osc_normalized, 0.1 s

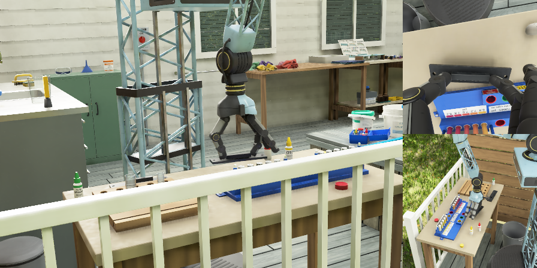R 411 -112 70, 0 1 -100, 50 86 1, 75, tips 0 -49 176, 30 108 170, 0 49 178, -30 110 169. Camera 1372 -1141 432, -72 66 -21, 68 73 -5

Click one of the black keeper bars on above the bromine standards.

[0.154, 0.086, 0.047, -0.002, -0.002, 0.027, 0.20, 0.000, -0.007, 0.006, 0.000, -0.019, 0.011, 0.000, 0.000, 0.000, 0.000, 0.000, 0.000]
